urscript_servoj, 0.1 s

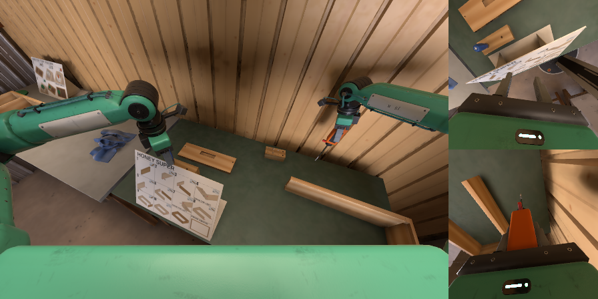R joints 98 60 -108 85 -93 91 -33, 607 -499 1098, -13 -21 -97, 85 -53 0, 42. L joints 85 50 -79 128 92 -98 19, 443 191 1167, 0 0 -100, -86 -51 0, 48. Torso joints 785. Base. Head 0 50. Camera 136 1 1571, 64 0 -77, 0 -100 0
servoj([1.7081, 1.0448, -1.8802, 1.4839, -1.6257, 1.5895, -0.5742]) # right
rq_move(158) # right
servoj([1.4871, 0.8739, -1.3736, 2.2422, 1.6081, -1.7115, 0.3332]) # left
rq_move(144) # left
set_torso([0.785])
set_base([0.000, 0.000, 0.0000])
set_head([-0.0013, 0.8729])

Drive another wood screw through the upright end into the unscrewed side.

servoj([1.7102, 1.0472, -1.8790, 1.4878, -1.6255, 1.5904, -0.5732]) # right
rq_move(182) # right
servoj([1.4873, 0.8745, -1.3737, 2.2444, 1.6077, -1.7123, 0.3354]) # left
set_base([-0.020, -0.042, -0.1036])
